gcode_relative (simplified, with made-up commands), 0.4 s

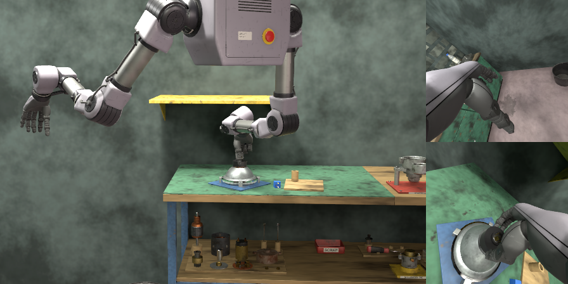R 459 -364 103, -2 -1 -100, 79 -61 -1, 50, tips 14 11 124, 23 76 125, 5 76 125, -12 43 56, -28 40 51. L 592 425 273, 0 0 -100, -100 0 0, 96, tips 15 12 123, 26 -105 124, 5 -106 125, -16 -106 122, -40 -102 103. Base. Camera -1390 1046 530, 81 -56 -15, -57 -82 0

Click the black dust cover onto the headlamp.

T1 G91 G1 X0.0 Y0.3 Z-0.9 A0.0 B0.0 C0.0 S35.5
T1 M100 (thumb) -0.6 -13.7 10.0
T1 M100 (index) 1.0 7.7 4.9
T1 M100 (middle) 0.0 7.1 4.0
T1 M100 (ring) 0.0 0.0 -1.1
T1 M100 (little) 0.0 0.0 -1.1
